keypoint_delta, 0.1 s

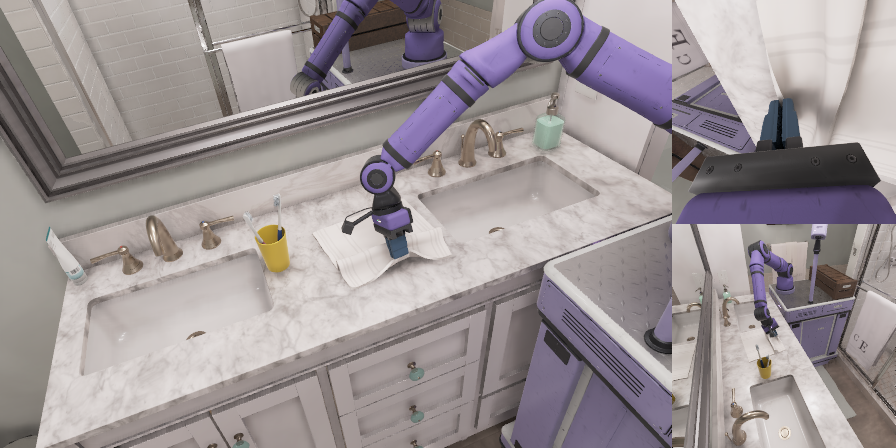R 59 716 761, 17 92 -35, -38 39 84, 3. Camera 1669, -8 63 77, 99 12 0

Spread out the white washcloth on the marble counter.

R522494452478522551473512562
